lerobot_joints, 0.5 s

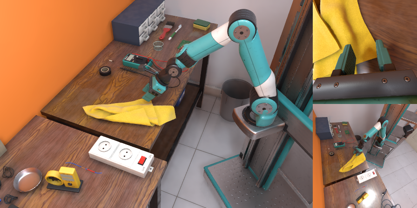R joints 36 20 119 -9 3 169, 656 -359 803, 58 -23 -78, -36 -93 0, 42. Torso joints 444. Camera 950 509 1632, -26 -67 -70, -93 37 -1
{"j1.pos": 35.9, "j2.pos": 20.0, "j3.pos": 119.3, "j4.pos": -8.9, "j5.pos": 3.1, "j6.pos": 168.9, "grip.pos": 44, "t1.pos": 444.0}

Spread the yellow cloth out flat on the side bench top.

{"j1.pos": 36.2, "j2.pos": 23.8, "j3.pos": 120.6, "j4.pos": -8.8, "j5.pos": -2.0, "j6.pos": 168.3, "grip.pos": 44, "t1.pos": 444.1}
